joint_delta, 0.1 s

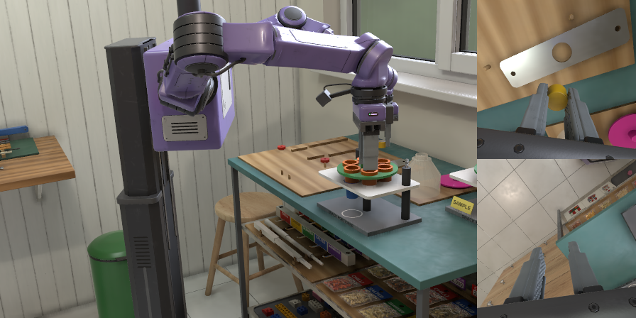R joints 156 62 23 111 -39 -93 54, 455 -355 266, 0 -1 -100, -6 100 0, 32. L joints 114 38 37 82 -43 -68 -45, 572 306 111, 1 0 -100, 100 0 1, 24. Torso joints 724. Base. Camera 324 -1486 634, -11 95 -30, 99 10 -7

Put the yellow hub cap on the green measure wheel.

R500500500500499500500500 L549454510568516488592476
